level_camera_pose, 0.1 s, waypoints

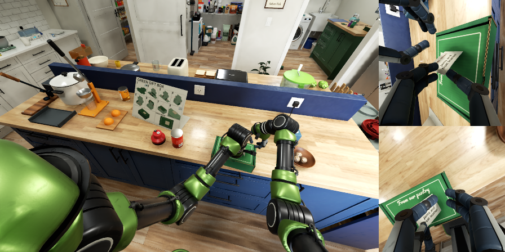R 356 662 529, 8 98 16, 77 4 -64, 15, tips 0 -17 146, 12 15 147, -12 15 147. L 270 668 507, 41 67 61, -30 74 -61, 14, tips 0 16 146, 12 -15 146, -12 -14 146. Base. Head 25 45. Camera 1717, 0 71 71, 100 0 0
R589666382508598516577504436015t500500500i500500500m500500500 L568667377541567561470574439014t500500500i500500500m500500500 B500500500 E500500

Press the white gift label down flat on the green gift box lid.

R589665382508598516577504436015t500499500i500501500m500499500 L567668377544566561472574440014t500501500 E499500
